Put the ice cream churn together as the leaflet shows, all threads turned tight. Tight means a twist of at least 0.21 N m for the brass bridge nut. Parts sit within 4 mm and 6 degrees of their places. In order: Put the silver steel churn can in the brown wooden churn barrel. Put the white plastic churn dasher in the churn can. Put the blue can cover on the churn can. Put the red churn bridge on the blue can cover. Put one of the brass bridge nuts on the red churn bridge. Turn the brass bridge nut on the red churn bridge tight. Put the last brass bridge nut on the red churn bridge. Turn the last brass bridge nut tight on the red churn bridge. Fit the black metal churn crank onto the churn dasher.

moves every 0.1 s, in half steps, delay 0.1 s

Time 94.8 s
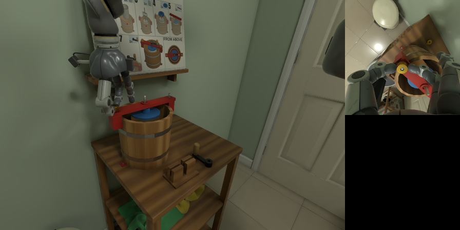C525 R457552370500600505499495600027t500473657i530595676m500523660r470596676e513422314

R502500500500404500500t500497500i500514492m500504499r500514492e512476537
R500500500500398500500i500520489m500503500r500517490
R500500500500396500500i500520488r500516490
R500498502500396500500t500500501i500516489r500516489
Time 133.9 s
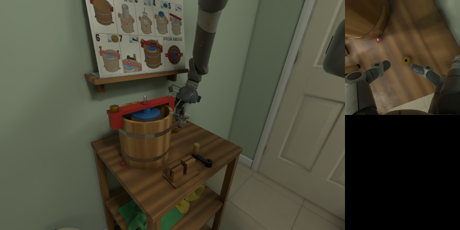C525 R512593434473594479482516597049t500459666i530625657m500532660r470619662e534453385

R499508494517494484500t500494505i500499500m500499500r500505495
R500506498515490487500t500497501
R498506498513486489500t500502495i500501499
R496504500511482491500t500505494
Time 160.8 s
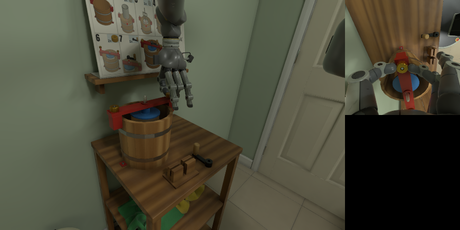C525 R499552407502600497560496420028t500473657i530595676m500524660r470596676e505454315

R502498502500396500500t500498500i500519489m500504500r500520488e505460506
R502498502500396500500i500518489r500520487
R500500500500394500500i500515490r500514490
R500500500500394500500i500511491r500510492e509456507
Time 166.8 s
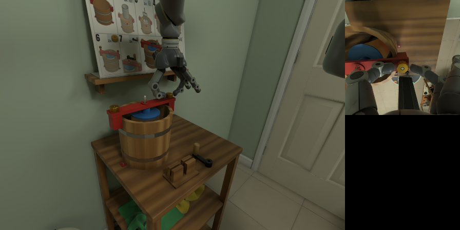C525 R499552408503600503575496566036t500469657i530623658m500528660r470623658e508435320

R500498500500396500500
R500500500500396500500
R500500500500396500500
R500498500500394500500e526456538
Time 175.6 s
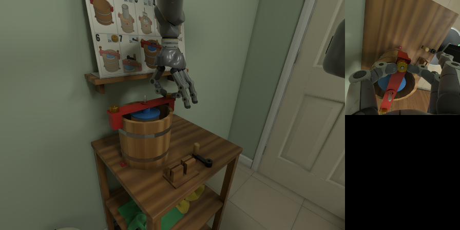C525 R499552407504600498584496447020t500476657i530595676m500520660r470595677e505452315

R502500504500510500500
R502500504500510500500
hold
hold
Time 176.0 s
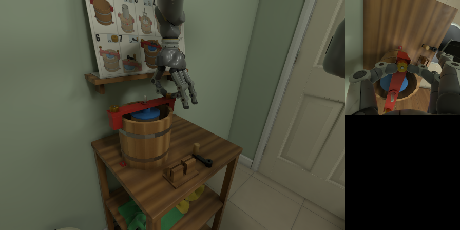C525 R499552407503600498580496441021t500476657i530595676m500520660r470595677e505453315

Rt500508496m500485493
Rt500502499m500495498
Rt500499500m500501500
Rt500498500m500502500
Rt500497500m500502500
Rt500495501i500502499m500504500r500502499
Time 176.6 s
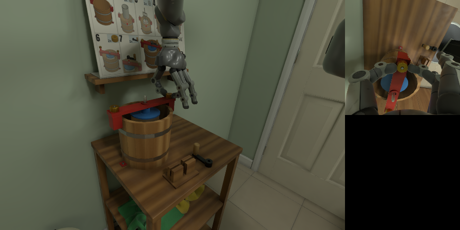C525 R499552407503600498580496440025t500474657i530595676m500523660r470595677e505453315

R500500500t500495501i500515492m500505500r500516492
Rt500498500i500517491m500503499r500522487
Ri500516490r500520486
Ri500514490r500514489
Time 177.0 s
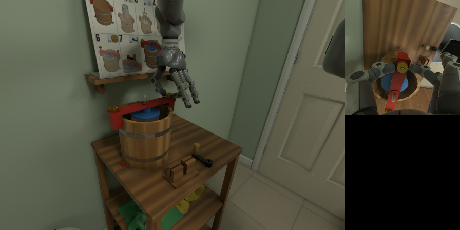C525 R499552407503600498580496440033t500470658i530610669m500527660r470612667e505453315

Ri500512491r500509493
Ri500509493r500506495
hold
Ri500502498
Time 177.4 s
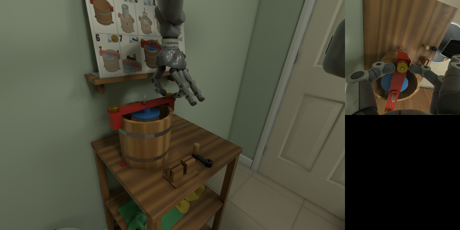C525 R499552407503600498580496440033t500471658i530622659m500527660r470623658e505453315

hold
R500500500500496500500t500499500i500501499m500501500
R500500500500480500500
R502500500500462500500
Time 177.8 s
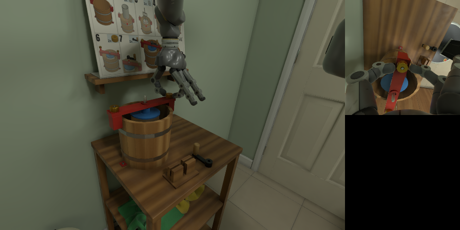C525 R499552407503600498581496441033t500470658i530624657m500527660r470624657e505453315

R502498500500456500500e502484500
R500500500500460500500t500505500m500495500
R500500500500476500500t500512500m500488500
Rt500512500
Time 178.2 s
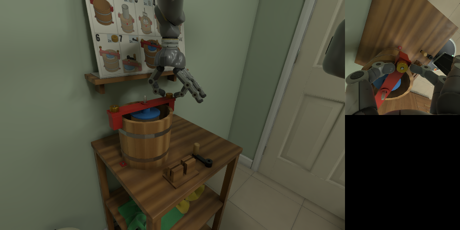C525 R499552407504600499595496470030t500472658i530624657m500525660r470624657e505449316

Rt500502500m500500499
Rt500501497i500497503m500493495r500497503
Rt500505495i500493506m500485491r500493506
Rt500509494i500493506m500480490r500493506
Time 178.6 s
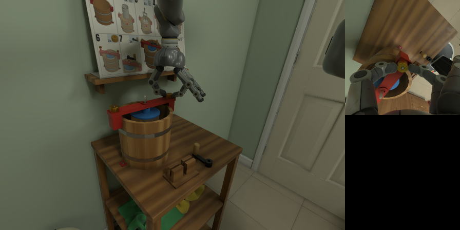C525 R499552407504600499596496471023t500475658i530623658m500522660r470623658e505449316

Ri500492506m500482491r500492506
Rt500512495i500492506m500481491r500492506
Ri500492506r500492506
Ri500492505r500492505
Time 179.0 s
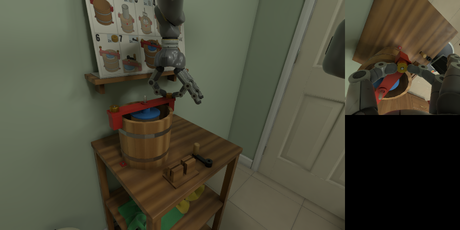C525 R499552407504600499596496471022t500476657i530614665m500521659r470614665e505449316

R500498502500502500500i500492505r500492505
R500498502500510500500i500494504r500492505
R500498502500522500500i500493504r500492504
R500498502500534500500i500496502
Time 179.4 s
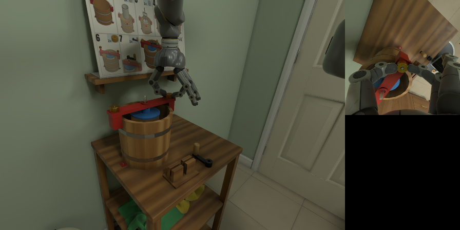C525 R499552407504600499594496467021t500476657i530605672m500521659r470605672e505450316

R500498500500544500500
R500498500498548500500i500498501r500495502e498522498
R500498500498548500500
R500500500500548500500
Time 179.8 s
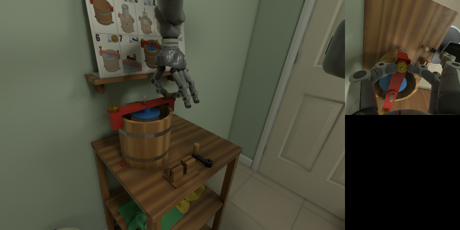C525 R499552407504600497580496440021t500476657i530601674m500521660r470598675e505453315

R500500500500546500500
R502500502500538500500
R504500504500526500500
R504500504500514500500
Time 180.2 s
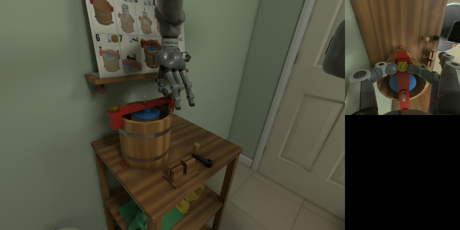C525 R499552407502600496557496418021t500477657i530599675m500520660r470595676e505457315

hold
hold
R500500500500500500500
hold
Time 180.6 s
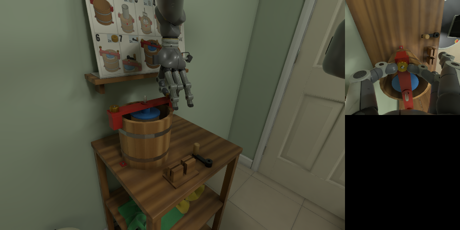C525 R499552407502600496552496415021t500477657i530599675m500521660r470595676e505457315

hold
R502500502
R500500500500500500500
hold
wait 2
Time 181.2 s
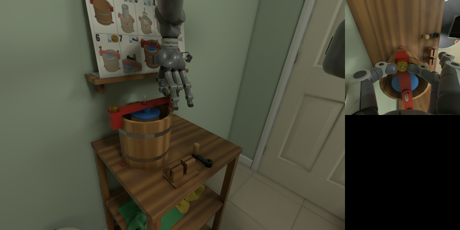C525 R498552407502600497553496415021t500476657i530598675m500521660r470595676e505457314

Rt500510495i500499500m500483491
Rt500504498m500492497
Rt500499500i500501500m500499500
Rt500498500i500501500m500501500
Rt500497500m500502500
Rt500496500m500503499
Rt500495501i500509494m500505500r500511494
Rt500498500i500514491m500504500r500517491
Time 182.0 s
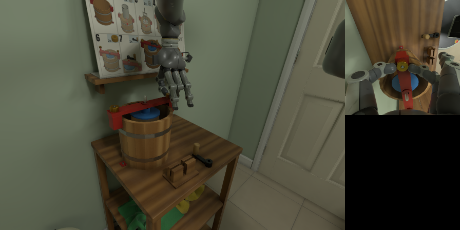C525 R498552407502600497552496415028t500472657i530600675m500524660r470595676e505457314

Rt500499500i500516490r500517490
Ri500515489r500515490
Ri500511491r500513491
Ri500505496r500510493
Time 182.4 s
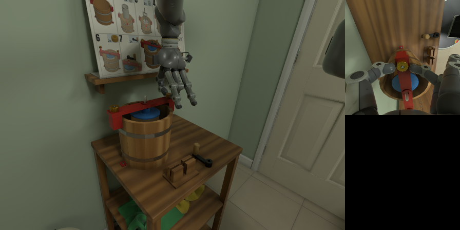C525 R498552407502600496552496415033t500471657i530618663m500527660r470616664e505457314

Ri500503497r500506495
Ri500505496
Ri500504496r500502498
Rr500503497
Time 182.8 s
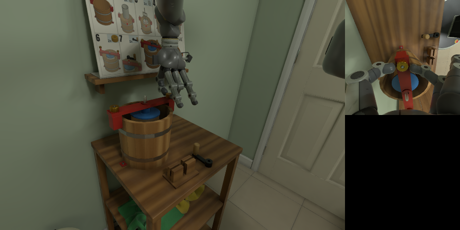C525 R498552407502600496552496415033t500471657i530622659m500527660r470622659e505457314

R504500502500490500500
R506500503500474500500
R506500503500452500500r500504496
R502500502500434500500
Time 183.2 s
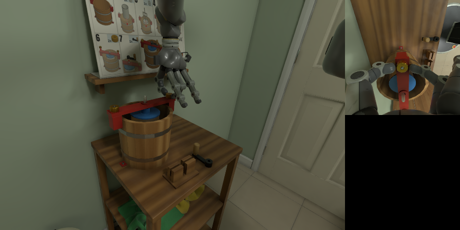C525 R499552407503600497569496427033t500471657i530625657m500527660r470622659e505455315

R500500500500438500500
R500500500500452500500t500502500m500498500r500503498e502484500
R502500500500472500500t500510500m500490500
Rt500512500m500488500
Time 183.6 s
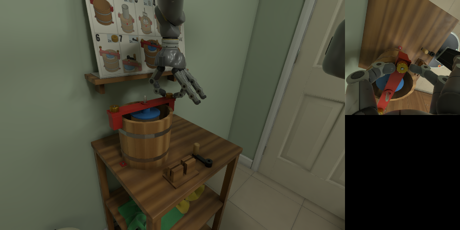C525 R499552408504600498590496456031t500472657i530625657m500526660r470623658e505451316

Rt500507501m500493500
Rt500500498i500497502m500495496r500498502
Rt500504495i500494505m500487491r500493506
Rt500509493i500492506m500481488r500493506
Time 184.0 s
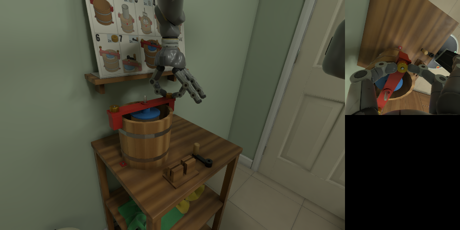C525 R499552407504600498591496458023t500475658i530623658m500521661r470623658e505450316

Ri500492506m500483490r500492506
Rt500512495i500492506m500481491r500492506
Ri500492505r500492506
Ri500492505r500492505
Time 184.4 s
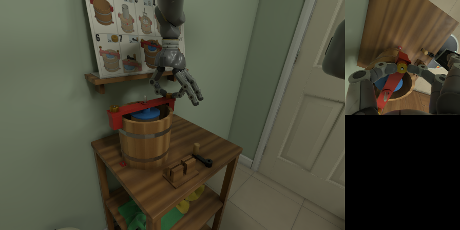C525 R499552407504600498590496457021t500476657i530613666m500520659r470613666e505451316

Ri500492505r500492505
Ri500494504r500492505
Ri500494504m500481490r500492505
R500496502i500493504
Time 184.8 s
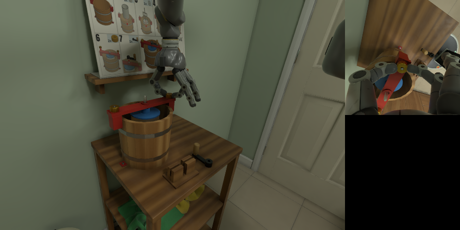C525 R499552407504600498590496457021t500476657i530604671m500520660r470604672e505451316

Ri500493504r500497501
Ri500493503
Rr500499500
Rr500497501
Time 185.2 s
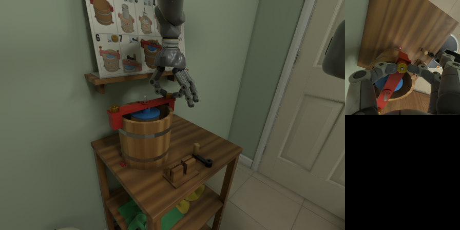C525 R499552408504600498590496457021t500476657i530596676m500520660r470599675e505450316

hold
R500498500500504500500r500497501
R500498500500510500500
R500496500500516500500
R500496500500522500500
